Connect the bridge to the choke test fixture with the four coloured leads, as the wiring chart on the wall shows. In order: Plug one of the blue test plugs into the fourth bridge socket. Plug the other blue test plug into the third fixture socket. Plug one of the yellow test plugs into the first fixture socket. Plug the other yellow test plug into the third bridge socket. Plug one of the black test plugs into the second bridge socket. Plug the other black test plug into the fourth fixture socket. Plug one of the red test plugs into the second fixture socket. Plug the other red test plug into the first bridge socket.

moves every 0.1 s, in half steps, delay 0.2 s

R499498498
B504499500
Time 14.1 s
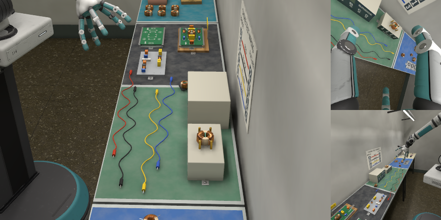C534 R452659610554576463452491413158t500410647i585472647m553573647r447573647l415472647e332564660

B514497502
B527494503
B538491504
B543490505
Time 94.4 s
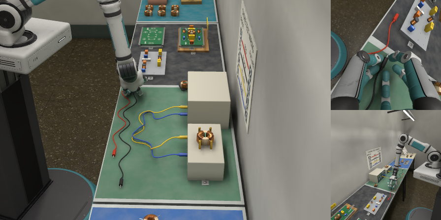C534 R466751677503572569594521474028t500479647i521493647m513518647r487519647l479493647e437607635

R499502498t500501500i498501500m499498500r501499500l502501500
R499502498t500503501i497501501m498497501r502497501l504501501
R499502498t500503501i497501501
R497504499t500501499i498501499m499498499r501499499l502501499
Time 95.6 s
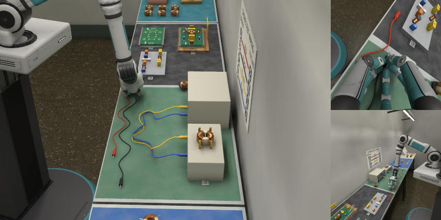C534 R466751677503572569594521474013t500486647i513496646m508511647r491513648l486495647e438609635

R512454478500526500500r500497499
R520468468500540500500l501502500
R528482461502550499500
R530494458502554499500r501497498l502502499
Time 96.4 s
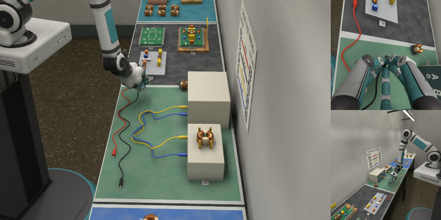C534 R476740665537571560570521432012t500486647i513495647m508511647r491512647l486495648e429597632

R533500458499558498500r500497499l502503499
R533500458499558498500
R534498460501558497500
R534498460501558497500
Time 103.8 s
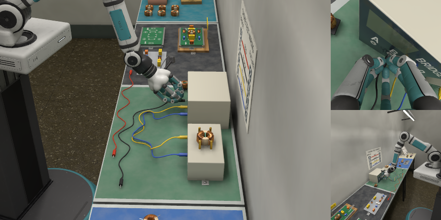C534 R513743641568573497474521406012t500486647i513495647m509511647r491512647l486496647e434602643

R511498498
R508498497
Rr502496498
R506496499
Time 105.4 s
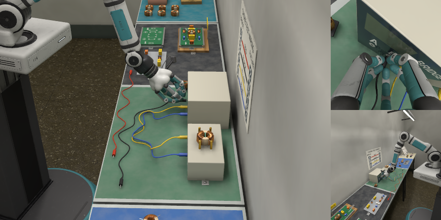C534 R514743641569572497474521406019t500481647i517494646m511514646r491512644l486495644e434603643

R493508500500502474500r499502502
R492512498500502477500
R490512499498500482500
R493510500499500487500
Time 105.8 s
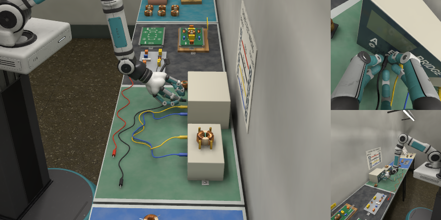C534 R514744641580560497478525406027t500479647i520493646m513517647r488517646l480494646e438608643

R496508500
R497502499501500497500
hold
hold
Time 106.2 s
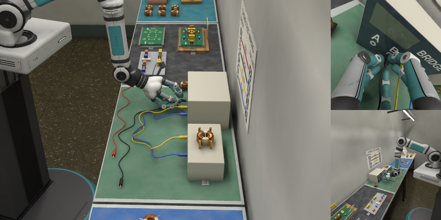C534 R513746641586550496480526406027t500479647i520493647m513517647r487518646l480494646e441614643

hold
R497500499t500503500i498501500m498498500r501498500l502500500
R498500501t500505500i495501500m497496500r503496500l504501500
Rt500505500m497496500l504501500
Rt500505500i495502500m497496500r503496500l504502500
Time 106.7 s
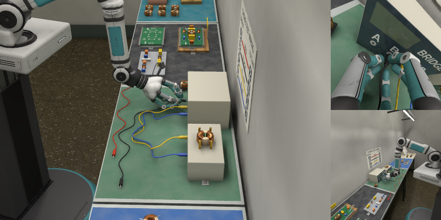C534 R512747641586550496480527406025t500480647i519494647m512516647r488517647l481494646e441615643

Rt500505500i495502500m497496500r503496500l504502500
Rt500505500i495502500m497496500r503496500l505502500
Rt500505500i495502500m496495500r503495500l505501500
Rt500506500i494502500m499499500r503495500l505501500
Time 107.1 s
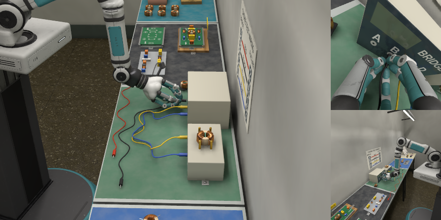C534 R513747642586550496480527406013t500487647i514496647m509512647r491512647l485496647e441615644

R501496497t500500499i499500499r504495499l505501500
R506494499r501499498l507502499
R513492499r501499498l509502501
R518492498t500503499i497501498m498497498r503496498l508503500
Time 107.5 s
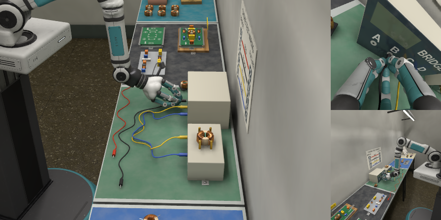C534 R513747641586550496480527406009t500488648i512496648m508511648r493510648l488496648e441615643

R525492499t500514493i482506489m489484488r512483488l519506485
R531492497t500523484i469510476m481473475r521471474l533509468
R533490496t500528478i462512465m476467464r525466462l540511456
R536490497m478468465l540511459
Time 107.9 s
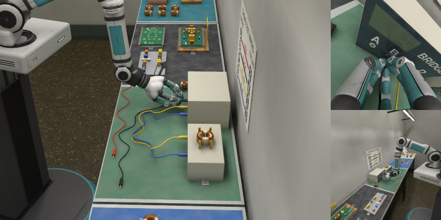C534 R514746642586551496480526406005t500491646i510498646m506510646r493509647l490498650e441614644

R536490497i464511466m479468466l540511460
R533490496l540511461
R521494496
R508496497
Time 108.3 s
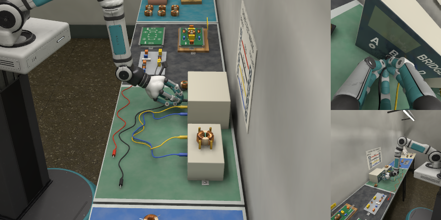C534 R515746642586552496480526406004t500492645i509498645m503510645r492509647l489498648e441614643

R505496497
hold
hold
R505496497t500525480i465510467m481469467r525468463l539511462
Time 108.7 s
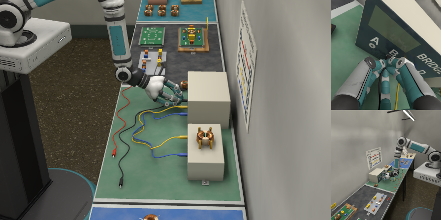C534 R514746642586550496481526406003t500492645i509498645m503509645r493508647l490498648e441614643

R501496497t500514488i476507479m488479480r518478476l527507476
R499496498t500491499i503498496m504501496r501501494l499498494
Rt500476502i523492501m517518501r488519499l478492499
R496494500t500477502i526491503m518521503r485522501l475492500
R493492500t500481502i521493503m515519503r486520502l477493501
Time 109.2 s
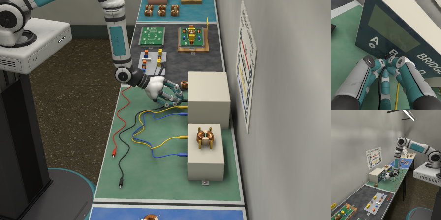C534 R515746641587550496481527406005t500490644i510497644m505509644r493509645l489496646e441615643

R487488498i509497501m506508501r494509501l490497500
R480478498r498502500l498499500
R472468501501500502500t500499500
R467460500500500504500
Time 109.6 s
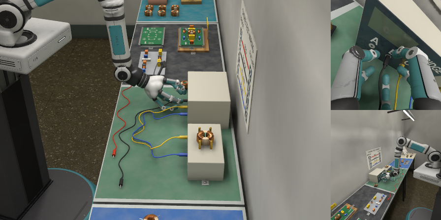C534 R513745641586550496480527406057t500465646i534489646m522529646r478530646l465489646e441613643

R455452492500502512500
R447452479501508516500
R446468444501522513500
R449486407502534511500
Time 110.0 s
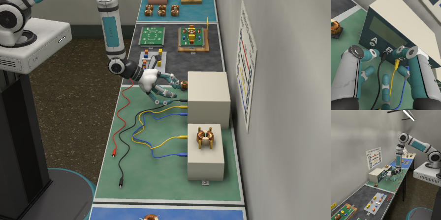C534 R506737641584554496479526406057t500464646i534489646m522529646r478530646l466489646e435603643

R455500386503542508500
R458506380501544506500
R458508380501544506500
R458506380501546506500
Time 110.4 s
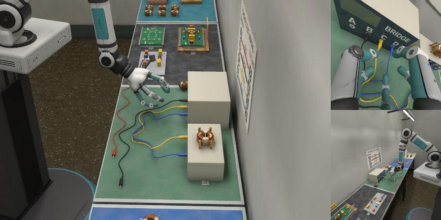C534 R495733623576561479456525414057t500464646i534489646m522529646r478530646l466489646e429595638

R457506378502546503500
R459506377502546503500
R459506377503546505500
R460506379503544505500
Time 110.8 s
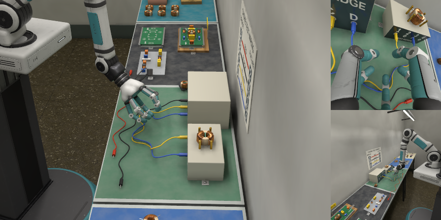C534 R486735597563565457430524433057t500464646i534489646m522529646r478530646l466489646e427595628

R460508379502544503500
R459508377502546503500
R459508377505546504500
R460508379505544504500
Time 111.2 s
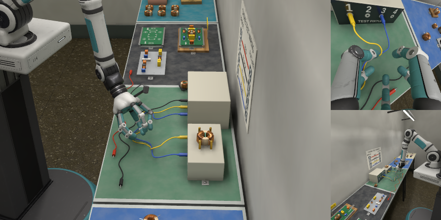C534 R477737570544568441411523460057t500464646i534489646m522529646r478530646l466489646e425596617

R462512382504542502500
R465516395503538501500
R477528432503526501500
R490536469500512500500
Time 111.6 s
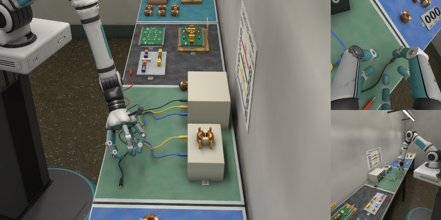C534 R468740544522571433403522492057t500464646i534489646m522529646r478530646l466489646e422601605

R496524490500504500500
R497508499
hold
hold
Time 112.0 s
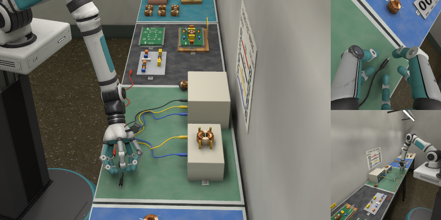C534 R465746534513572432402522504057t500464646i534489646m522529646r478530646l466489646e424607600

R497504499498512501500t500501500i499500500
R496512498498522501500t500505500i495501500m497497500r502497500l504501500
R496516498500526500500t500508500i492502500m495494500r505494500l507503500
R496514498500526500500t500510500i490503500m494492500r506492500l510503500
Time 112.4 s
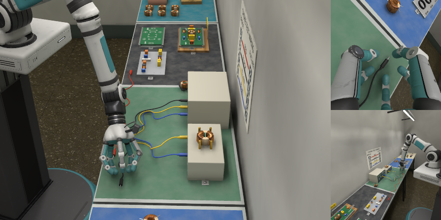C534 R465747534510572431403521508057t500464646i534489646m522529646r478530646l466489646e425608600

R494516499500518500500t500510500i489504500m494491500r507491500l510504500
R496518500500510500500t500511500i489504500m494491500r507491500l511504500
R497514499t500511500i489504500m493491500r507491500l511504500
R498508501t500505500i495502500m496494500r506492500l505501500
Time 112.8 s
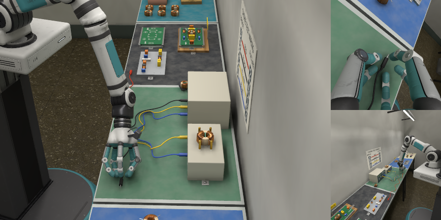C534 R464751533498572430405521524037t500475646i524492647m516522646r484522646l475492646e428613600

Rt500504500i496501499m497496500r502496500l505501500
R497502499t500501499i497501498m499498499r500499499l502501499
R499502498t500504498i494502497m497496497r502497497l505502497
R499502498r502497498l504502498
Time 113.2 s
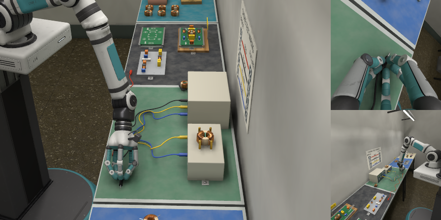C534 R463753534497572430406521526017t500484647i515495647m510514647r491513647l484494647e429615600

R498502501
Rm499499500
R498500501t500501500
R497498499
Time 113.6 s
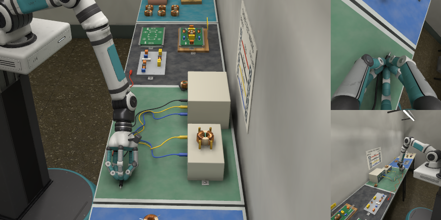C534 R464754533497572430406521526011t500487645i511497645m508511644r493512645l488495645e429616600

R497482499
R498466501
R503450501500494500500
R507446503500484500500
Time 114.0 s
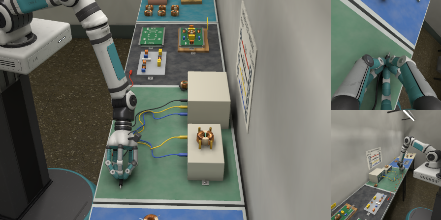C534 R464751533497572430406521526011t500487645i511497645m508511645r493512645l488495645e429615600

R512454504499472498500
R519470507499460498500
R524484509500452500500
R527492509500448500500
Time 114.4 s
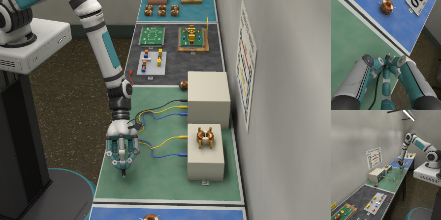C534 R466742534508571430403522511011t500487645i511497645m508511645r493512645l488495645e424606602

R527496509499448498500
R526500507499448498500
R526500507500450500500
R526500507500452500500
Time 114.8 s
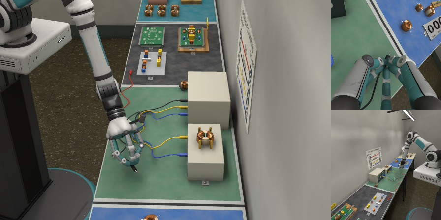C534 R473740537534571438406522474011t500487645i511497645m508511645r493512645l488495645e420602600

R526498507499452498500
R523498507499452498500
R525498506501452497500
R525500506501452497500
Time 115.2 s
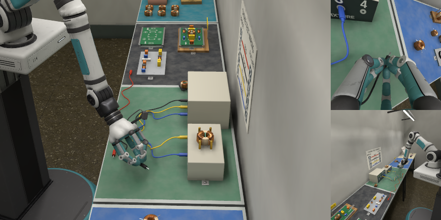C534 R480740539553571454421521442011t500487645i511497645m508511645r493512645l488495645e416602595

R525500506500454500500
R529498505500454500500
R535500507501454497500
R540504508501456497500
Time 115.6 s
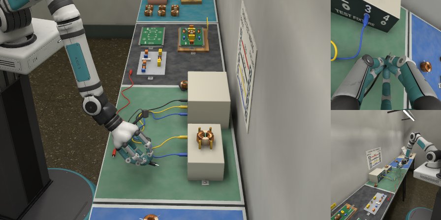C534 R486741540566570474446521419011t500487645i511497645m508511645r493512645l488495645e413605590

R548508505500464500500
R553510502500476500500
R549510503500488500500
R536506501
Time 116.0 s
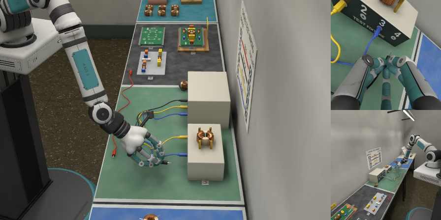C534 R496742542571570495471522407011t500487645i511497645m508511645r493512645l488495645e414611585

R517502501
hold
hold
hold
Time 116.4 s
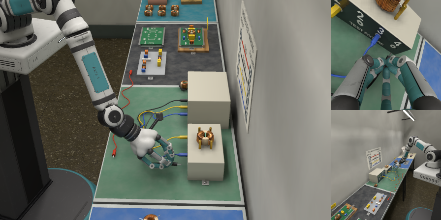C534 R503744542571570497474522406011t500487645i511497645m508511645r493512645l488495645e417616585

hold
R507498500500496500500
R514498500499492503500
R516498499499494503500
R514498500500496500500
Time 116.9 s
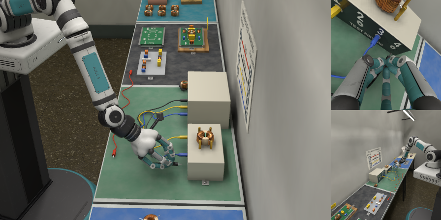C534 R504744542571570498476522406011t500487645i511497645m508511645r493512645l488495645e418616585

R514498500500498500500
R513498502
R512496500
R509496499
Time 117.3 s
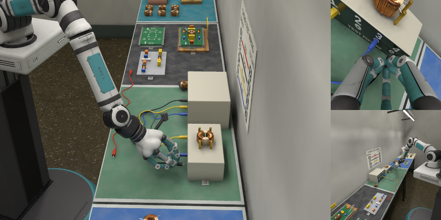C534 R507744542570571500478522405011t500487645i511497645m508511645r493512645l488495645e419618585

hold
R501498502
hold
hold
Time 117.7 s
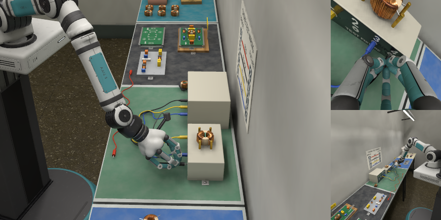C534 R509744541570571500478522405011t500487645i511497645m507511645r492512645l487495645e420619586

R506498501
R510498501
R510498501
R509496499
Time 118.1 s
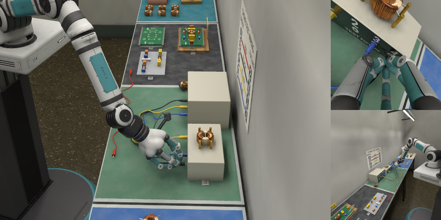C534 R510744542570571500478522405011t500487645i511497645m507511645r492512645l487495646e420619586

R507496500
hold
hold
R498498501
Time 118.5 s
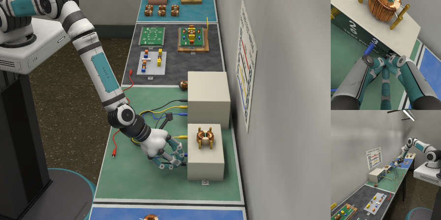C534 R511744541570571500478522405011t500488645i511497645m507511645r491513646l486495646e420620586

R496498500500500496500t500498500i501500500m501501500r501499499l501501499
R494500501500502488500t500494501i506498501m504504501r498502500l497499500
R495502503500502481500t500492501i509497502m505506502r496505501l494499501
R492504503500504477500t500493501i508497502l493499501
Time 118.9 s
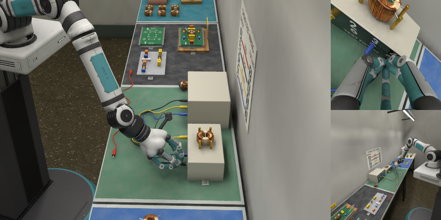C534 R510744541571570500478522405013t500486645i511497645m508511645r491513645l486495646e420619586

R491506501500504474500l495499501
R491508501500504477500l498499500
R493510500498502482500m501501500
R493508500499502487500
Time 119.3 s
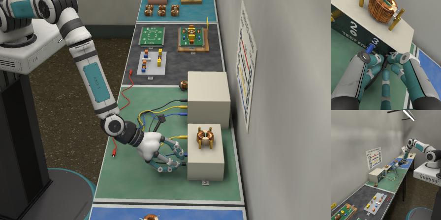C534 R510745542582557498480526405026t500478647i520494647m512517647r488517646l480494647e419622583

R494506501
R497504502
R498500501499500498500
hold
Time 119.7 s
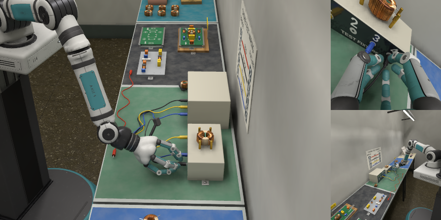C534 R509746542586550496481527406027t500478647i520493647m513517647r487517646l480493646e419627581

hold
Rt500502500i498501500m499498500r501499500l501501500
R498498501503500501500t500505500i495502500m497496500r503496500l504502500
Rt500505500i495502500m497496500
Rt500505500i494502500m497496500r503496500l505501500
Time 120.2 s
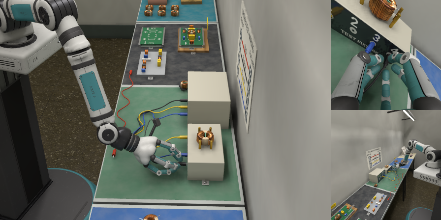C534 R509747542587550496481527406026t500479647i519494647m512517647r488517647l480494646e419627581

Rt500505500i494502500m497495500r503496500l505501500
Rt500505500i494502500m497495500r503496500l505501500
Rt500505500i494502500m496495500r503496500l505502500
Rt500502500i497501499m496495499r503495500l505502500
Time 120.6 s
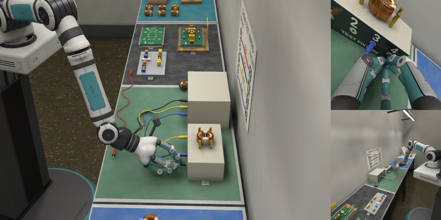C534 R509747542587550497481528406013t500486647i513496647m509511647r491512647l485495647e419627581

R501496502t500500499i499500498m495494500r504495499l506502499
R506494501i499500498m499498498r501499499
R513492502t500513493i481506489m489485488r511486489l518506489
R520492502t500524485i467511476m481473473r519475475l531511475
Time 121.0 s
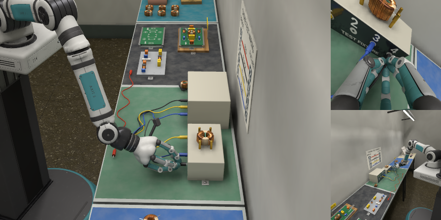C534 R508746542586550497481528406008t500487647i512496648m507509649r493510648l487496648e419627581

R526494500499500498500t500530478i460513463m476466462r524468463l539513462
R531494500m477467463
R533492500
R537492498
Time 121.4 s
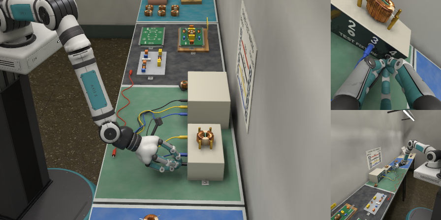C534 R510746541586550497480528406002t500492645i507498646m504507646r493509647l489496648e420627582

R537492498
R535492499
R522494501
R507496500
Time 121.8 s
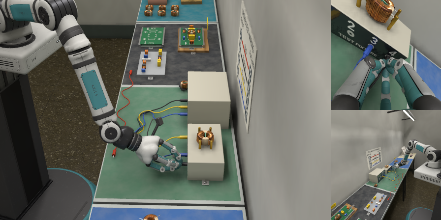C534 R510746541586551497480528406003t500492645i507499646m503508646r493509647l488496648e420627582

R507496500
R508496502
hold
R511496503
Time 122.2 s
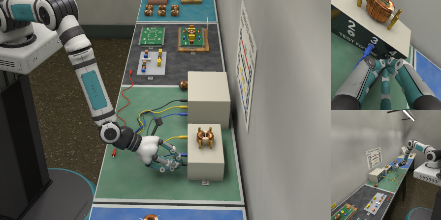C534 R510746541587550497480528406003t500492645i508499646m503508646r493509647l489496647e420627582

Rt500526479i463511464m479468464r524468464l538513463
R507496503t500515487i475507477m486478477r517478477l526509476
R502498503t500491498i503498495m503501495r500501494l500500493
R499498503t500475502i524491500m516519500r487518499l480494499
Rt500476503i528490502m518522502r485522501l476493501
Rt500481503m515520503r486520503l477493503
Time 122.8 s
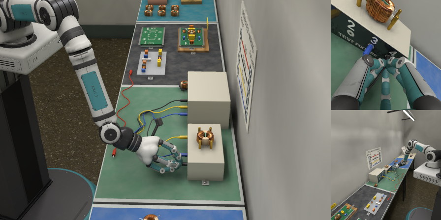C534 R511746541587550497481527406008t500487643i509497643m505509644r492510644l487495644e420627581

R494496501i511497501m507509501r494509501l490497501
R489488502t500497500i503499500m502502500r499502500l498499500
R482476502r501499500
R473466502499500503500t500501500
